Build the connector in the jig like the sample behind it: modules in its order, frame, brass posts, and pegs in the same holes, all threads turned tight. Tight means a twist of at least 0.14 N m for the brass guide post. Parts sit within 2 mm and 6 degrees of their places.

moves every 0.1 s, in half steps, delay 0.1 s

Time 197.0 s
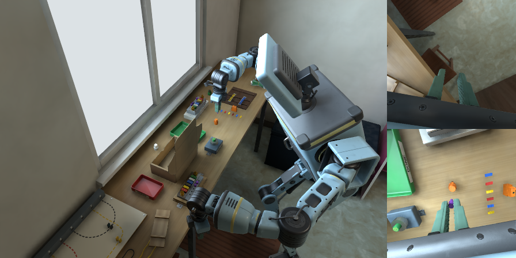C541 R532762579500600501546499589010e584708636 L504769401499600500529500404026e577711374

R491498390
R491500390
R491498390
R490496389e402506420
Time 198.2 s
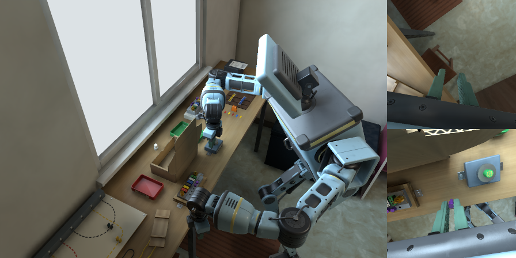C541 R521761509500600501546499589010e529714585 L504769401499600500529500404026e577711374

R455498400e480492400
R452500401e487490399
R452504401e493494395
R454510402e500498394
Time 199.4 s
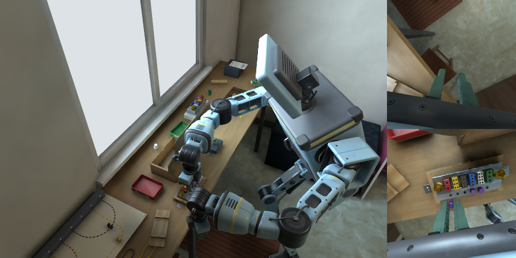C541 R496772454500600501546499589010e530716523 L504769401499600500529500404026e577711374

R499502502
hold
hold
R498504499
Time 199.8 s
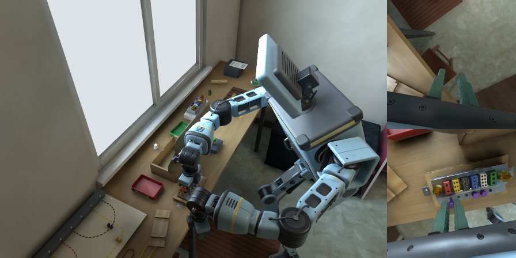C541 R496774454499600501546500589010e530717523 L504769401499600500529500404026e577711374

R496506498
R498508499
R500506500
R500508500
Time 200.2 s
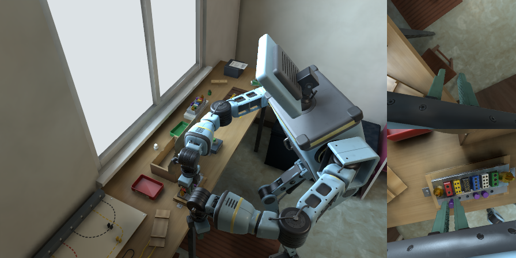C541 R495775454499600501546500589010e531717522 L504769401499600500529500404026e577711374

R500508500
R501512498
R500514500
R500514500
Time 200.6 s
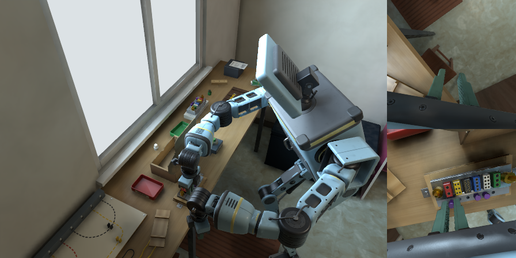C541 R495777454499600501546500589010e531718522 L504769401499600500529500404026e577711374

R500512500
R500508500
R500504500
hold
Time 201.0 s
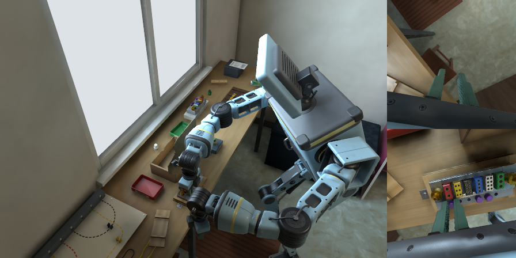C541 R495779454499600501546500589010e531720522 L504769401499600500529500404026e577711374

hold
R500504500500500500510
R500504500500500500505
hold
R500502500
R500494500
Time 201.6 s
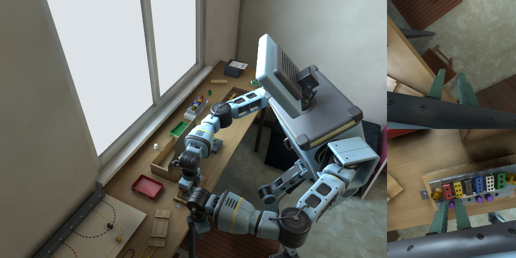C541 R495779454499600501546500589015e531720522 L504769401499600500529500404026e577711374

R500472500
R503446504500500500506
R511428513
R522426527500500500516e479460541
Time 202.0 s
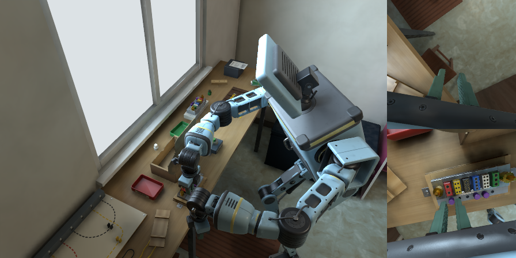C541 R496774454499600501546500589016e530717523 L504769401499600500529500404026e577711374

R532436543
R537450550501500498508
R534468544
R525480531
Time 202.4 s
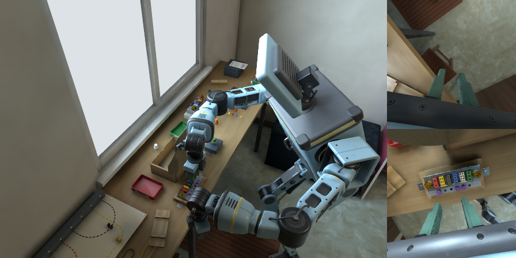C541 R502760462499600501546500589040e526711535 L504769401499600500529500404026e577711374

R512492515
R504498505
hold
hold
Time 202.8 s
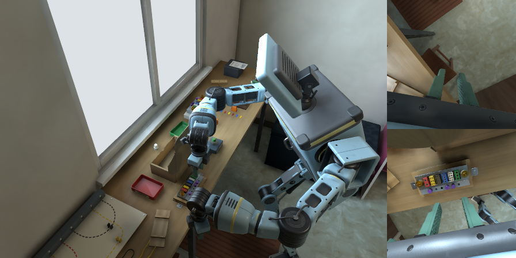C541 R505757466499600501546499589040e525710540 L504769401499600500529500404026e577711374

hold
hold
hold
hold
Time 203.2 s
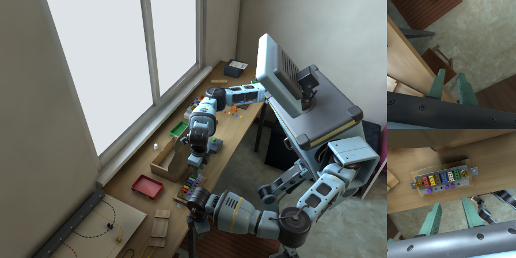C541 R505757466500600501546499589040e525710540 L504769401499600500529500404026e577711374

hold
hold
hold
hold
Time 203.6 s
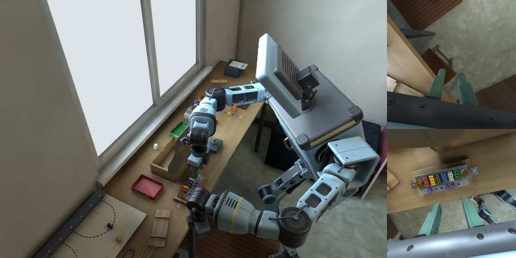C541 R505757466500600501546499589040e525710540 L504769401499600500529500404026e577711374

done
